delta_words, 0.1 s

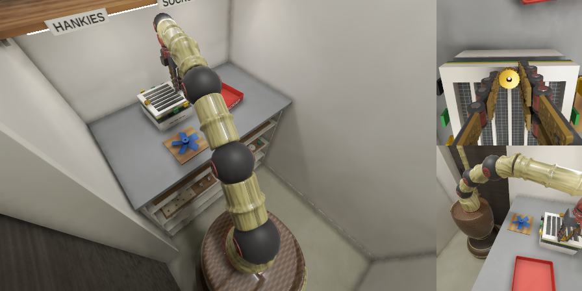R -214 568 811, 0 100 0, 68 0 -73, 25. Base. Camera 1512, 0 80 60, 100 0 0

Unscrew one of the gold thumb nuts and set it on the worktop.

R right 1 up 2 ccw 30 close 9 B500500500
